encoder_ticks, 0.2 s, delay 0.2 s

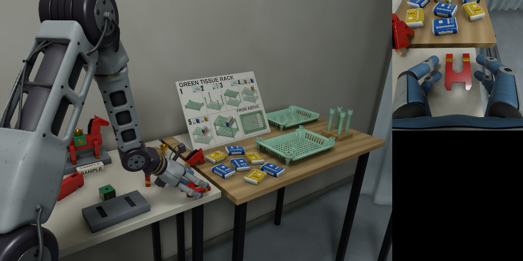R joints 2 35 129 -126 39 -107, 871 -150 27, 56 -53 -64, -69 -73 0, 70, tips 18 -43 147, 18 43 147, -18 43 147, -18 -43 147. Torso joints 311. Camera 62 -359 554, 90 23 -38, 24 -97 0
2074,2444,3512,609,2492,826,70,18,-43,147,18,43,147,-18,43,147,-18,-43,147,311

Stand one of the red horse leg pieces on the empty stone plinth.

2074,2447,3513,607,2494,830,54,18,-34,147,18,32,146,-18,33,146,-18,-33,146,311
